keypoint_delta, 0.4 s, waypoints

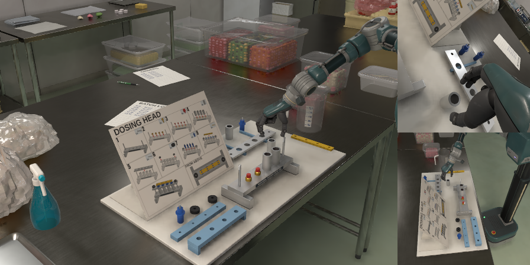R 270 762 1491, 0 100 -1, -99 0 14, 60, tips 15 9 124, 23 84 126, 7 84 125, -10 41 66, -22 39 59. Base. Camera 861, -1 45 89, 100 1 0

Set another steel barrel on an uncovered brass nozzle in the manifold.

R500508499496500503504500501t500500500i500500500m500500500r500500499l500500499 B500499500
